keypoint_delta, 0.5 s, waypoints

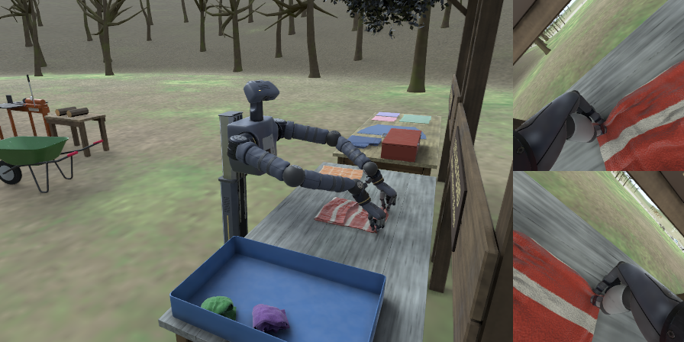R 535 799 1386, 0 100 -1, 86 0 -51, 0, tips 15 39 125, 16 55 126, 7 44 74, -10 41 66, -22 39 59. L 661 798 1594, 0 100 0, -86 0 51, 0, tips 15 -38 126, 16 -54 126, 7 -44 72, -10 -40 64, -21 -39 58. Base. Camera 1616, -1 34 94, 100 2 0

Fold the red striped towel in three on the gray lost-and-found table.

R485476507504500499504500499t505538478i509459475m500500494r500500494l502500495 L486477508505500498505500498t506457476i509541475m500500494r500500494l501499496 B500500500
